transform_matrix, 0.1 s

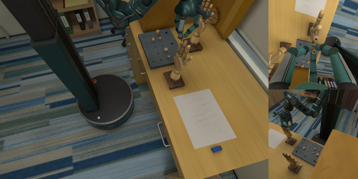R 475 -220 1048, 1 -16 -99, -97 25 -5, 11, tips 0 -12 152, 12 7 152, -13 8 152. Base. Camera 163 -687 1512, 8 48 -87, 97 -23 -3
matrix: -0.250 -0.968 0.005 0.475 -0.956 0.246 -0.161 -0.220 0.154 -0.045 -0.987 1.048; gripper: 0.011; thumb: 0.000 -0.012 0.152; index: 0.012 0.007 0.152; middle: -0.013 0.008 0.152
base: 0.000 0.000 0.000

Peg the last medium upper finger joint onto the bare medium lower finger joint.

matrix: -0.247 -0.969 -0.011 0.475 -0.957 0.246 -0.156 -0.221 0.154 -0.028 -0.988 1.045; gripper: 0.000; thumb: 0.000 -0.005 0.149; index: 0.000 0.000 0.146; middle: -0.003 0.002 0.147
